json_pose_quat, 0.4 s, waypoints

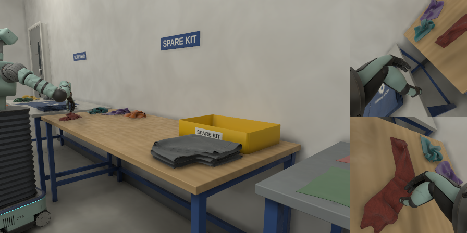R 441 -183 73, -26 -10 -96, 90 34 -28, 21, tips 13 23 104, 17 56 105, 4 56 105. L 444 219 171, 0 0 -100, -99 17 0, 57, tips 13 -5 104, 18 -74 105, 4 -74 105. Base. Camera -671 -2087 349, 79 59 -16, 60 -80 0
{"right": {"position": [0.441, -0.183, 0.073], "rotation": [0.080, -0.563, -0.814, 0.117], "gripper": 0.021, "thumb": [0.013, 0.023, 0.104], "index": [0.017, 0.056, 0.105], "middle": [0.004, 0.056, 0.105]}, "left": {"position": [0.444, 0.219, 0.171], "rotation": [0.001, 0.644, -0.765, -0.001], "gripper": 0.057, "thumb": [0.013, -0.005, 0.104], "index": [0.018, -0.074, 0.105], "middle": [0.004, -0.074, 0.105]}, "base": [0.000, 0.000, 0.000]}

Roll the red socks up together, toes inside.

{"right": {"position": [0.414, -0.194, 0.074], "rotation": [-0.040, -0.567, -0.821, -0.054], "gripper": 0.020, "middle": [0.004, 0.057, 0.105]}, "left": {"rotation": [0.000, 0.644, -0.765, -0.001], "thumb": [0.012, -0.005, 0.105]}}
